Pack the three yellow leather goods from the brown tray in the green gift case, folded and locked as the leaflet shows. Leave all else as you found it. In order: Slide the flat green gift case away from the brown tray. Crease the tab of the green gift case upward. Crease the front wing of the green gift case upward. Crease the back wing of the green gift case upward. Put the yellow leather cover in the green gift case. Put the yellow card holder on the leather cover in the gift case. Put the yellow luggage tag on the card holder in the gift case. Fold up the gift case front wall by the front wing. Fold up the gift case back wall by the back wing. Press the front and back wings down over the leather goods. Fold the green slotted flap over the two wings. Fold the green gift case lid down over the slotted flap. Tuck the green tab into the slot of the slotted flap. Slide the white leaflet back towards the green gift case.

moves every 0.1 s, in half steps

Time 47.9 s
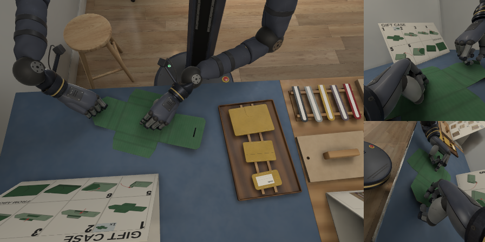C569 R426671327493600501597507475009t517530607i518564608m507543574r490540566l478539560e398608405 L469673315435571475525552582000t521456580i517452625m506457574r490460566l478461560e578650384

R516480504499516499500t499492500i499508500 L501490501501502499500
R534460507497536497500t498489500i499512499 L507466504500508497500
R549464512496552496500t498489500 L526458513496526496500i500501499
R562480516496562496500t499494500 L551472525491546495500i499497501
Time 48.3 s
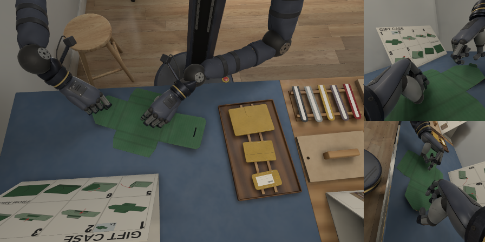C569 R433665328495600501588505452024t516520607i517574607m507543574r490540566l478539560e394606412 L471667316434573480534552578000t521456580i518457623m506457574r490460566l478461560e586647376

R569486517494564495500t500497500 L562486527491556495500
R569488517495564493500 L562492527493558493500i500499501
R567490518495566493500e511534529 L561494526493560493500i500499501
R569490517494568495500e526556521 L558496526493558493500i500499501
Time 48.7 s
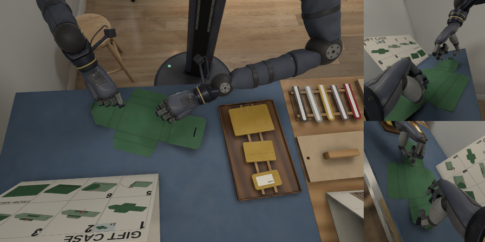C569 R448662332499600499555500416027t516517607i517576607m507543574r490540566l478539560e394609420 L484665323434575503565555553000t521456580i518453624m506457574r490460566l478461560e607626353

R572494517494568495500e541568505 L543498515496536496500
R576500515493568496500 L520498505500514497500
R583510513496570499500
R588522513497570500500
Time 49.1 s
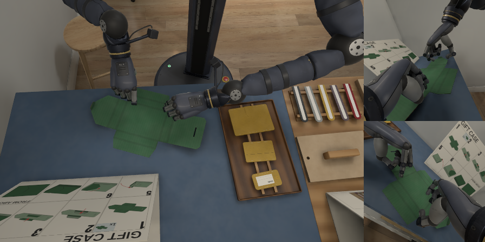C569 R465662335500600494506494400027t516517607i517576607m507543574r490540566l478539560e406627419 L490665326437577512574554540000t521456580i517452624m506457574r490460566l478461560e611615346

R594530513497570500500
R593532514496566502500
R563520511499544501500
R523508505
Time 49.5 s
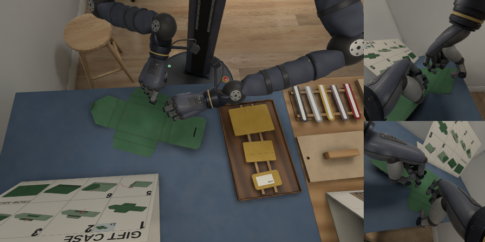C569 R483667338498600492462492408027t516517607i517576607m507543574r490540566l478539560e432644414 L490665326437577512574554540000t521456580i517452624m506457574r490460566l478461560e610614345

hold
hold
hold
hold
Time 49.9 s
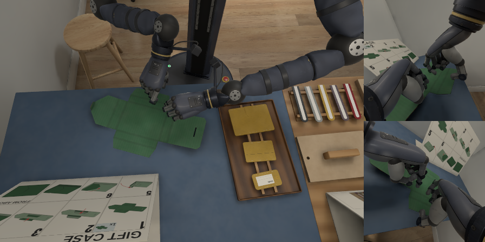C569 R483667338498600492461492408027t516517607i517576607m507543574r490540566l478539560e433644414 L490665326437577512574554540000t521456580i517452624m506457574r490460566l478461560e610614345

R504500501
R503500503 L500500500
hold
hold
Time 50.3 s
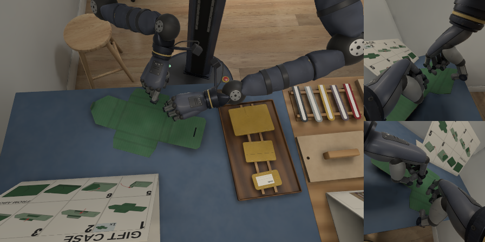C569 R483667338498600493462492408027t516517607i517576607m507543574r490540566l478539560e433644414 L490665326437577512574554540000t521456580i517452624m506457574r490460566l478461560e610614345

hold
R510518501 L502520507
R517534502500502500500e511506502 L502540513500502500500
R513534504e509504502 L502538510
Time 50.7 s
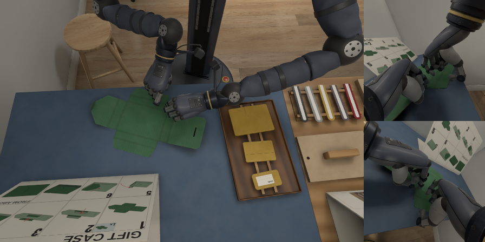C569 R486672339497600493461492408027t516517607i517576607m507543574r490540566l478539560e435645414 L490670327438577513574554540000t521456580i517452624m506457574r490460566l478461560e610617347

R506526503e505502507 L500528503
R501524501500500500500e503502508 L500524500
R501520501e502502504 L500520500i500502500
R500512500
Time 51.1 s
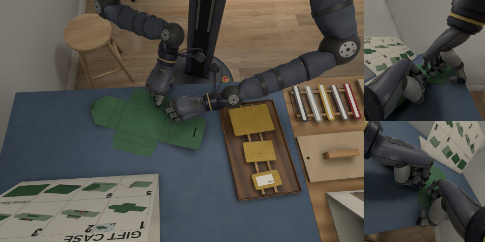C569 R486676339497600492461492408026t515518606i517576607m507543574r490540566l478539560e435645416 L490673328437576513574555539000t521456580i517452625m506457574r490460566l478461560e609620349

L500518500i500501500
Rt502499500 Li500501500
R499508499
hold
R498508493t502498501
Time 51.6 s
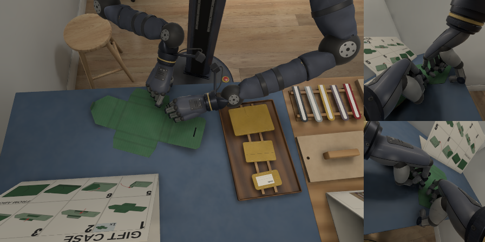C569 R486676339497600493461492408026t515518606i517576607m507543574r490540566l478539560e435645416 L490673328436576513574555539000t521456580i517452625m506457574r490460566l478461560e609620349

R495506487
R495506485
R495508485
R495508487t502500500
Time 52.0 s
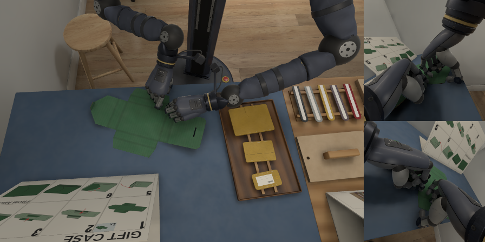C569 R486676337498600493461493408028t516517607i517576607m507543574r490540566l478539560e435645414 L490673328436576513574555539000t521456580i517451625m506457574r490460566l478461560e609620349

R494508489
Li499502499
hold
hold
Rt501501499 Li499500500
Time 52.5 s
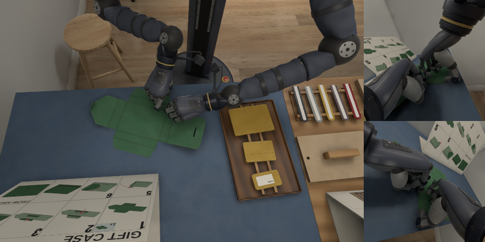C569 R486676336498600493461493408028t517517607i517576607m507543574r490540566l478539560e435645414 L490673328436576513574555539000t521456580i517452625m506457574r490460566l478461560e609620349

R497508494t500501499
hold
R495508493 L499518499i500501499
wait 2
R495506493 Li499500500
R494504492
R494502492t500501500
R495500493
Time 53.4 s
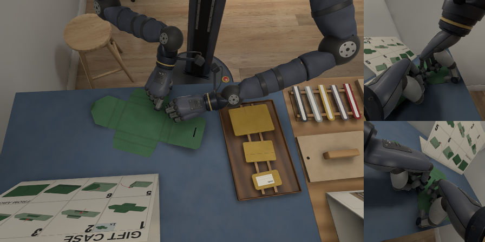C569 R486676336498600493461493408028t516517607i517576607m507543574r490540566l478539560e435645414 L490673328436576512574555539000t521456580i517451625m506457574r490460566l478461560e609620349

R494498492 Li500501499
R494496492
R494494492
R497492492t500502499
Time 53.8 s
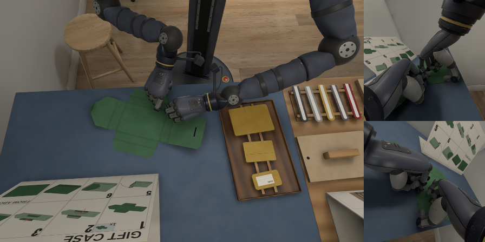C569 R485675335497600493461492408028t516517607i517576607m507543574r490540566l478539560e435645413 L490673328436576512574555539000t521456580i517452625m506457574r490460566l478461560e609620349

R497492492
R495494490t500502498
R495494487
R495492487t501503498
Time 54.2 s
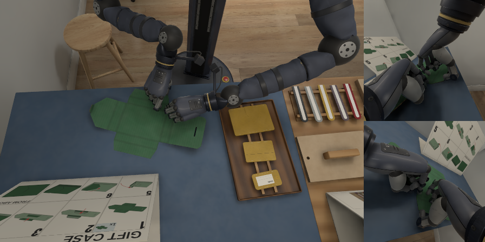C569 R485674335497600493461493408028t515517607i517576607m507543574r490540566l478539560e435645413 L490673327437576512574555539000t521456580i517451625m506457574r490460566l478461560e609620349

R495490487
R495490485
R495488482t502503498
R495488482t501500499 Li500501499
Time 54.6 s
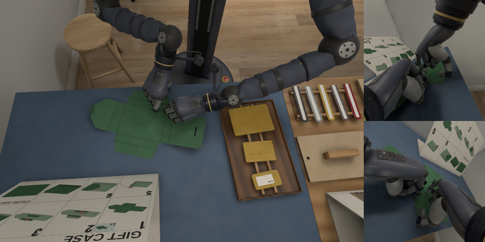C569 R485672333497600493461492408025t516520606i517576607m507543574r490540566l478539560e436644411 L490673327436576512574555539000t521456580i517451625m506457574r490460566l478461560e609620349

R493486480t500498501
R493488480 Li499500499
R493494478 Li499500499
R492498476 Li499499500
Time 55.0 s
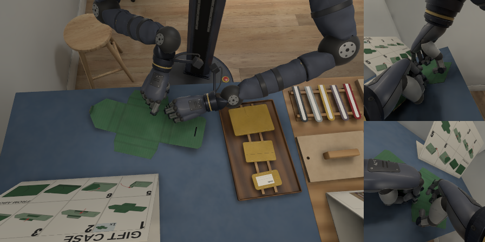C569 R483670328497600493461492408027t516518606i517576607m507543574r490540566l478539560e436643408 L490673327436576512574555539000t521456580i517451625m506457574r490460566l478461560e609620349

R493502478
R493506480 Li499499500
R495506487 Li499499500
R498500496 Li499498500
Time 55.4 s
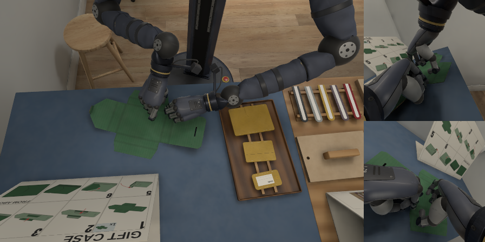C569 R482670325497600493461492408027t516518607i517576607m507543574r490540566l478539560e436643406 L490673327436576512574555539000t521456580i517451625m506457574r490460566l478461560e609620349

R500490503e496494496 Li499498500
R500480506e495494493 Li499498500
R500474508e498496493 Li499498500
R502476507 Li499498500
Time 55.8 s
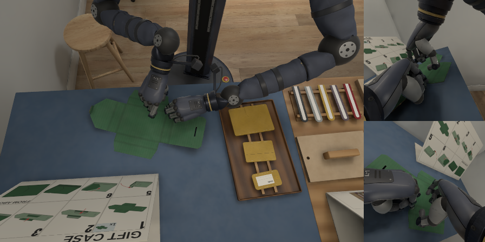C569 R483666326497600492461492408027t516518607i517576607m507543574r490540566l478539560e436642405 L490673327436576512574555539000t521456580i517450625m506457574r490460566l478461560e609620349

R500486503 Li499498500
Li499498500
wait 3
Li499497500
R496502499 Li499497500
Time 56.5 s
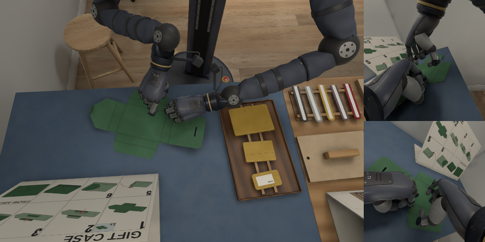C569 R483664327497600493461492408027t516518607i517576607m507543574r490540566l478539560e436642405 L490673327436576512574555539000t521456580i517450625m506457574r490460566l478461560e609620349

Li499497500
R497502497 Li499497500
Li499497500
Li499497500
R499502504 Li499497500
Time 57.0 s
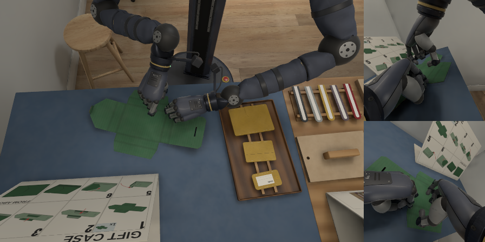C569 R482664326497600493461492408027t516518607i517576607m507543574r490540566l478539560e435642405 L490673327436576512574555539000t521456580i517450625m506457574r490460566l478461560e609620349

R509506535500496500500 Li499497500
R516514563500494500500 Li499497500
R511530553500494500500
R505544527 Li499497500
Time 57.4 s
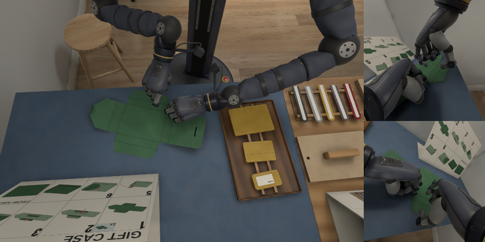C569 R485668336497600492464492407027t516518607i517576607m507543574r490540566l478539560e434644412 L490673328437576512574555539000t521456580i517449625m506457574r490460566l478461560e609620349

R502542507e494502516 Li499497500
R500534500 Li499497500
R497526497 Li499497500
R497524500 Li499497500
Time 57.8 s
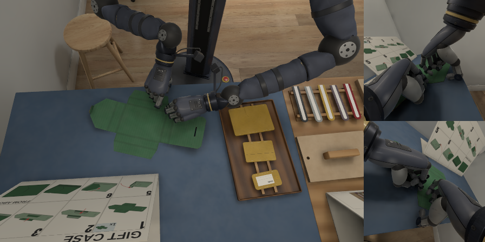C569 R485675338497600492464492407027t516518607i517576607m507543574r490540566l478539560e433644415 L490673327437576513574555539000t521456580i517449625m506457574r490460566l478461560e609620349

R499514499 Li499497500
Li499497500
hold
hold
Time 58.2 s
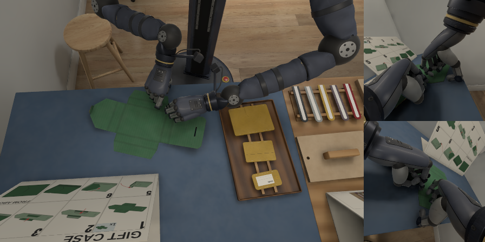C569 R485676338498600493464492407027t516518606i517576607m507543574r490540566l478539560e433644415 L490673328437576512574555539000t521456580i517449625m506457574r490460566l478461560e609620349

R495510493
R495508487t501499500
R494508486 Li499498500
R494508486 Li499498500
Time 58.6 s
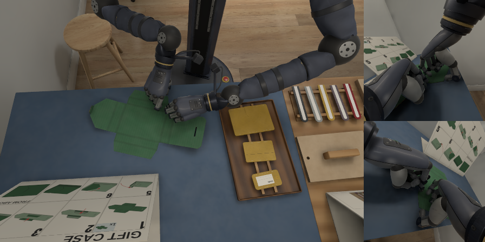C569 R485676336498600493464493407027t516517606i517576607m507543574r490540566l478539560e434644414 L490673328437576512574555539000t521456580i517449625m506457574r490460566l478461560e609620349

R494508486 Li499498500
R495508487 Li499498500
R495508490 Li499498500
Li499498500
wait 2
R495506493
R495504493t501501500 Li499499500
R495502493t501502500
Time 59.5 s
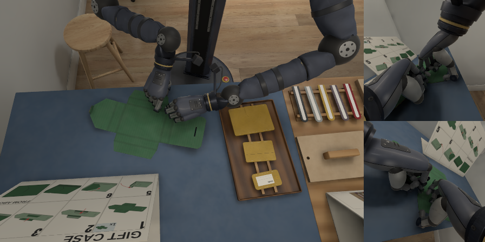C569 R485676335498600493464493407029t516516607i517576607m507543574r490540566l478539560e434644413 L490673328437576512574555539000t521456580i517449625m506457574r490460566l478461560e609620349

R495500493
R497498492
R495496490
R495496490
R497494492t500503498
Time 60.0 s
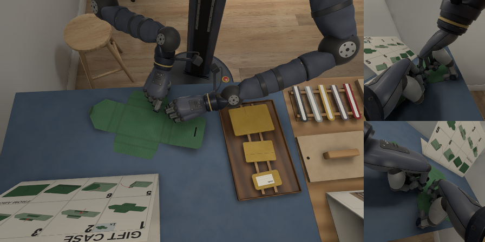C569 R484675334497600493465492407029t516516608i517576607m507543574r490540566l478539560e434644413 L490673327437576512574555539000t521456580i517449625m506457574r490460566l478461560e609620349

R498494490t500504498
R497492489
R497492489t501504497 Li500500499
R497492489 Li500501499
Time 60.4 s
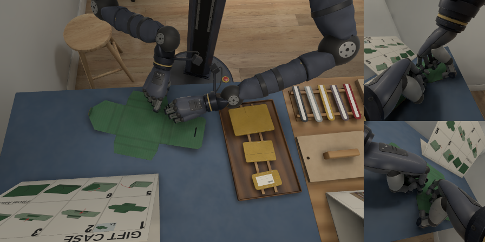C569 R484674334497600493465492407028t515517607i517576607m507543574r490540566l478539560e434644413 L490673327437576512574555539000t521456580i516447626m506457574r490460566l478461560e609620349

R497492486 Li500502499
R497490486t502503498
R495488482 Li500503498
R496488483t500499500
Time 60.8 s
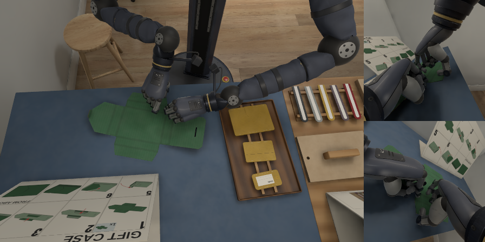C569 R484672331497600492464492407024t517521605i517576607m507543574r490540566l478539560e434643411 L490673327437576512574555539000t521456580i516447626m506457574r490460566l478461560e609620349

R496486483t499497501 Li500504498
R496488480
R495492476
R493498475e498492482
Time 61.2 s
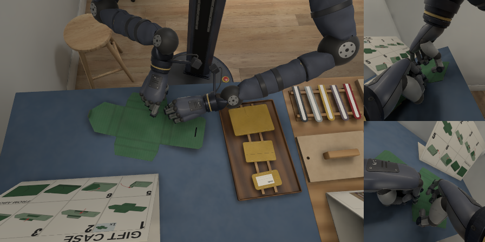C569 R483670327497600493464492407027t516518606i517576607m507543574r490540566l478539560e435642407 L490673327437576512574555539000t521456580i516448626m506457574r490460566l478461560e609620349

R495504479 Li501505498
R495506482
R497504489
R500500497 Li501505498
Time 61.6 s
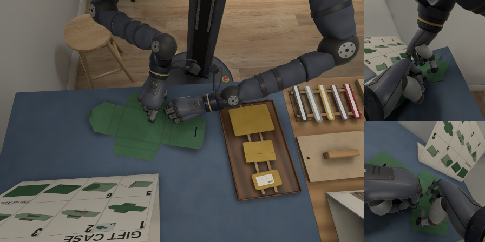C569 R482670323497600493464492407027t516518606i517576607m507543574r490540566l478539560e435641405 L490673327437576512574555539000t521456580i517448626m506457574r490460566l478461560e609620349

R500490503
R502478507 Li501506498
R500474508
R500476508
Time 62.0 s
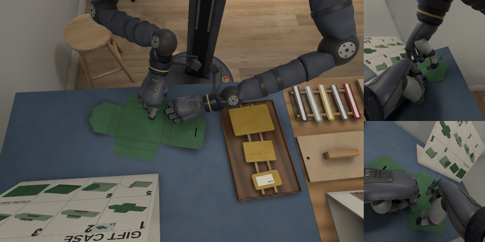C569 R482666325498600492464492407027t516518606i517576607m507543574r490540566l478539560e434641405 L490673327436576512574555539000t521456580i517448626m506457574r490460566l478461560e609620349

R500484506 Li501506497
hold
hold
Li501507497
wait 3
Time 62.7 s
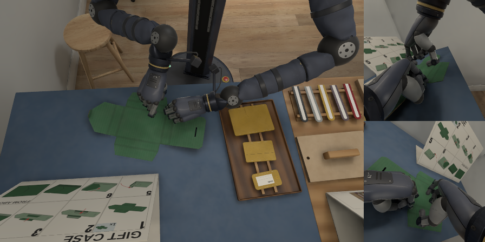C569 R482664325497600493464492407027t516518606i517576607m507543574r490540566l478539560e434641404 L490673327436576512574555539000t521456580i517449625m506457574r490460566l478461560e608620349

R503500500
hold
R500500500
hold
Li501507497
R502504518500498500500 L503506506
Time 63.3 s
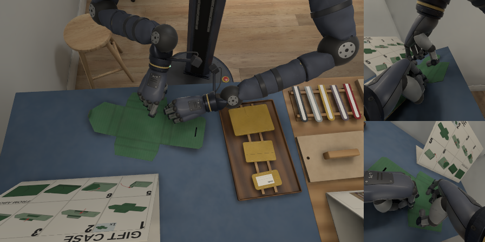C569 R483664325497600492464492407027t516518606i517576607m507543574r490540566l478539560e435641404 L490673327436576512574555539000t521456580i517449625m506457574r490460566l478461560e608620349

R505510554500492500500 L503492506
R507522563500492500500e475506545 L500486500501494499500
R503536541500494500500 L497492494500486500500i500503498
R501542517 L498504493500484500500i500501500
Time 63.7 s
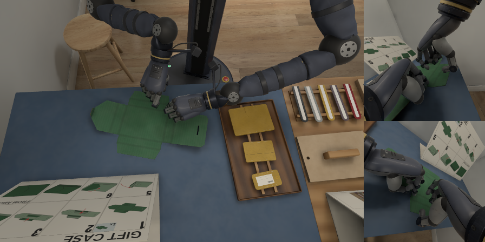C569 R484669336498600492469492405027t516518606i517576607m507543574r490540566l478539560e431642412 L490671327437577509572554543000t521456580i518456623m506457574r490460566l478461560e610621351

R502538504 L500512494i500499500
R501530499 L500518497
R500524500 L501520499i500498501
R499518499 L503524500
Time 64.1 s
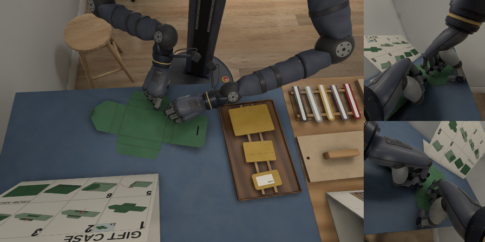C569 R484676337498600493469492405027t516518606i517576607m507543574r490540566l478539560e431643415 L490673326435576507570555546000t521456580i518455623m506457574r490460566l478461560e609624353

Li499497501
R497508497 Li499496501
Rt501499501 L497522497
Li499496501
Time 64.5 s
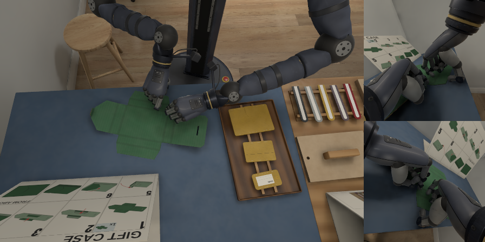C569 R484676337498600493469492405026t516518606i517576607m507543574r490540566l478539560e431643415 L490673326435576507570555546000t521456580i518454624m506457574r490460566l478461560e610624354

R497508494t501498501 Li499497501
R497508489
R495508485 Li499495501
R494508483
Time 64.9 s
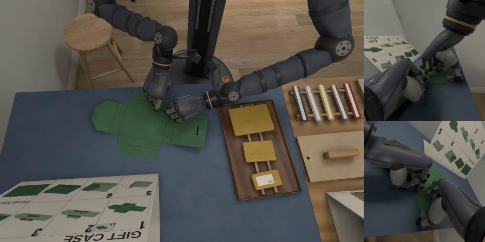C569 R484676335498600493469492405028t516517607i517576607m507543574r490540566l478539560e431643414 L490673326435576507570555546000t521456580i517453624m506457574r490460566l478461560e610624354

R494510486
R494510486 Li499494502
R495510485
Rt502502499 Li499495501
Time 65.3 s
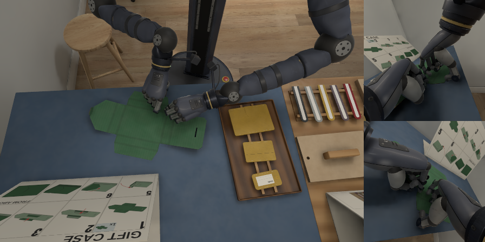C569 R484676334498600493469493405029t515516607i517576607m507543574r490540566l478539560e432643413 L490673326435576507570555546000t521456580i517447626m506457574r490460566l478461560e609625354

R495510490t502502499 Li499500500
hold
Rt502502499 Li500502499
hold
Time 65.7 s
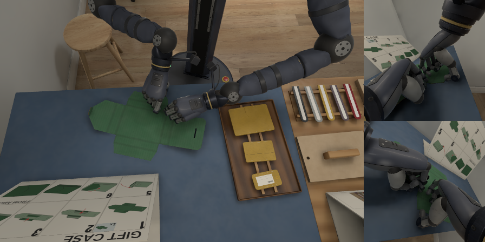C569 R484676334498600493470493405028t516517607i517576607m507543574r490540566l478539560e431643413 L490673326435576507570555546000t521456580i516446626m506457574r490460566l478461560e609625354

Li500505498
R495508490 Li501506498
Rt502502499 Li501507498
hold
Li501508498
Li501509497
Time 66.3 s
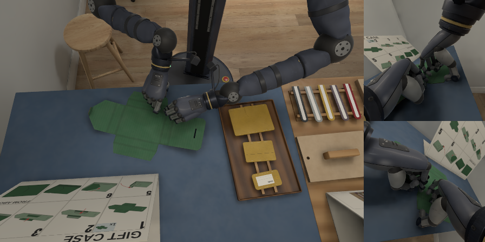C569 R484676334498600493470493405028t516517606i517576607m507543574r490540566l478539560e431643413 L490673326435576506570556546000t521456580i516447626m506457574r490460566l478461560e609625354

Li501510497
R495506490 Li501507498
R495504490t502503499 Li502510497
R497502489
R497498489 Li502511496
R497496489 Li501511496
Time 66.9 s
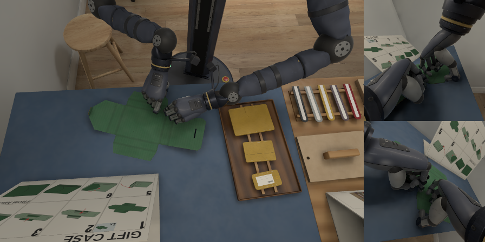C569 R483676334498600493470493405028t517517607i517576607m507543574r490540566l478539560e431643413 L490673326435576506569556546000t521456580i517448626m506457574r490460566l478461560e609625354

R495496487 Li501512496
R497494486 Li502511496
R498492487 Li502513495
R498492487
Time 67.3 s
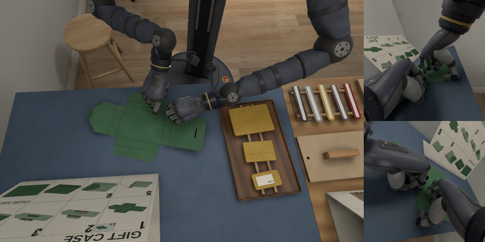C569 R483675333498600493470493405028t517517607i517576607m507543574r490540566l478539560e431643413 L489673325435576506569556546000t521456580i517450625m506457574r490460566l478461560e609625354

R499492486t501504498 Li502511496
R498490485
R498490485t501504497
R498490485t501504497
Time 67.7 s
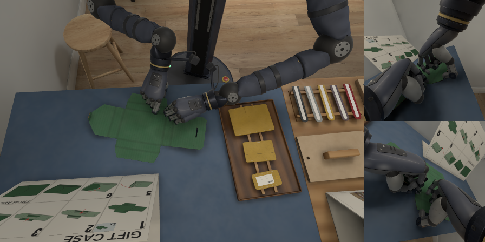C569 R483674332498600493470493405028t516517607i517576607m507543574r490540566l478539560e431642412 L489673325435576506569556546000t521456580i517451625m506457574r490460566l478461560e609625354

R498488482
R498486476t501504497 Li502511496
R496486475
R496486478t499498501e498492479
